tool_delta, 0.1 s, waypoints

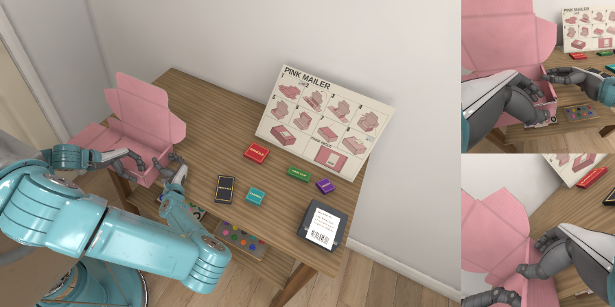R -172 782 612, -71 11 69, 69 23 68, 53, tips 31 12 124, 21 79 125, 4 80 125. L -249 779 549, 58 80 -17, -29 0 -96, 31, tips 15 -24 124, 21 -70 125, 4 -70 125. Base. Camera 841, 6 76 64, 100 -8 0

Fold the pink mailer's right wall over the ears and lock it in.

R480496502501497498484t464510497i500500500m500500501 L501484503500500500499t500499500i500500500m500500500 B500499500
